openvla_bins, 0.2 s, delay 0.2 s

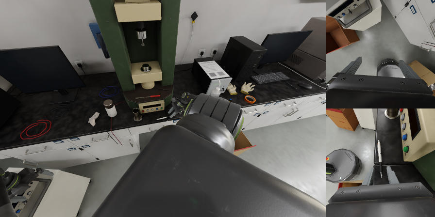R 62 49 930, -57 64 51, -30 -74 60, 36. L -621 381 544, 0 63 77, 55 -65 53, 110. Camera 786, 0 -63 -78

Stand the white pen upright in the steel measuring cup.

127 131 131 128 128 128 83 128 128 128 128 128 128 255
